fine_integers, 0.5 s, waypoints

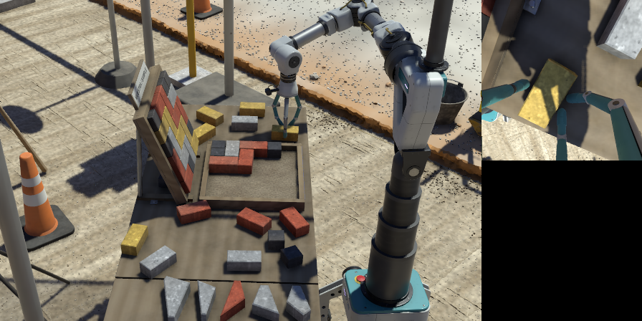R 364 -409 885, 0 0 -100, -15 -99 0, 51, tips 0 -65 199, 14 8 200, -13 8 199. Base. Camera 646 1798 2288, -4 -82 -58, -100 5 0
36399,-40908,88541,31300,-2343,-25,5079,0,-6481,19936,1357,754,19953,-1300,758,19946,0,0,0

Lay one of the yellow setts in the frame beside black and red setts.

36445,-40922,87836,31301,-2354,4,2753,0,-4381,19936,57,54,19653,0,59,19646,6,-10,1
